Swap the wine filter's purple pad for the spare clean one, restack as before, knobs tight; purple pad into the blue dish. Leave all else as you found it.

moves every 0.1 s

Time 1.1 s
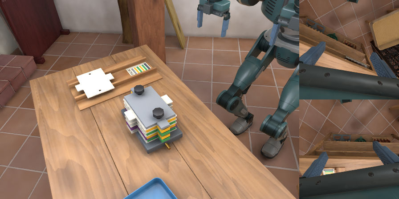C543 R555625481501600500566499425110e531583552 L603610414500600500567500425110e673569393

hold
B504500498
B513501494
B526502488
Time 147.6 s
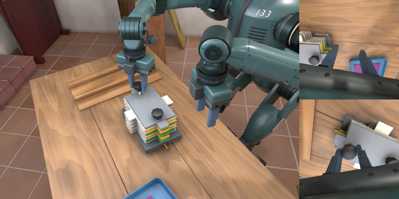C543 R483635407500600500589500454035e498591480 L531622359500600500532500405051e601587343

L507499496
L502500499
hold
hold
R500501500500494500500
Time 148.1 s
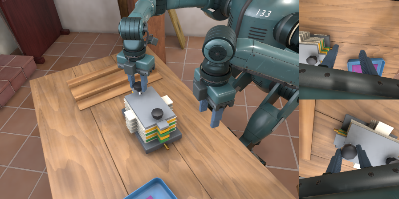C543 R483635407500600500589500454035e498591480 L532622359500600500533500406051e602587343

R501502500500489500500
R501504500500490500500
R500505500500495500500
R500506500
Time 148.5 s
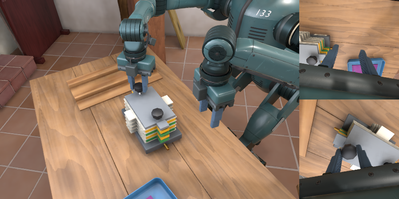C543 R483637407499600500594500465035e498592480 L532622359500600500533500406051e602587343

R500506500500504500500
R500504500500523500500
R500501500499543500500
R500501500500554501500
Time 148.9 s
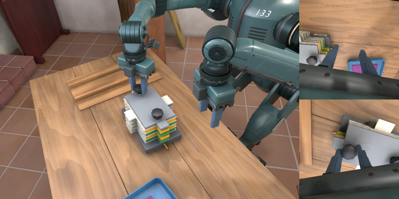C543 R483638407500600500578500438035e498593480 L532622359500600500533500406051e602587343

R500501500500557501500
R500501499499558501500
R500501499499558501500
R500501499499558501500e500496501
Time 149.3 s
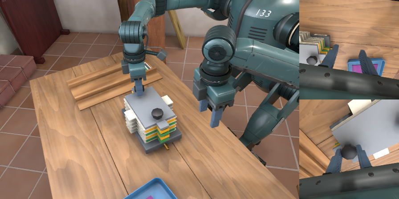C543 R483638407501600500507500400035e498593480 L532622359500600500533500406051e602587343

R500501499499558501500
R500501499499558502500
R500501498499557502500
R500501498499557502500
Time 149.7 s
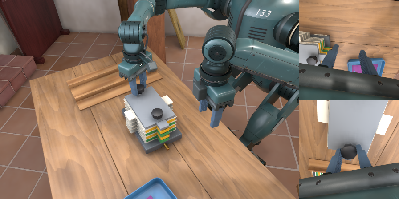C543 R483638407501600500431501428035e498591480 L532622359500600500533500406051e602587343

R500501498499557502500
R500501498500558502500
R499501497500558502500
R499501497500557503500
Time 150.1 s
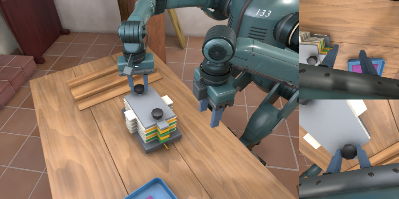C543 R483638408502600500400502503035e498591481 L532622359500600500533500406051e602587343

R499501497500557503500
R498501498500558503500
R498501498500558503500
R498501498501558502500e503493498
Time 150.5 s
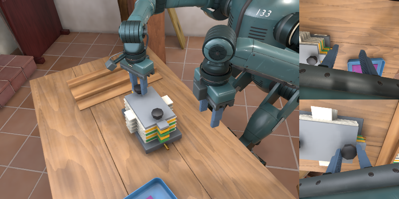C543 R483638407502600499427502568035e498590481 L532622359500600500533500406051e602587343

R498501498501558502500
R498500498501557502500
R498500498501558502500
R498499499501558502500
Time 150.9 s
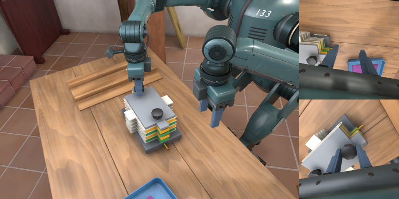C543 R484638407501600499501501600035e498588481 L532622359500600500533500406051e602587343

R498499499501558502500
R498498499501558501500
R498497499501558501500
R498497500501557501500
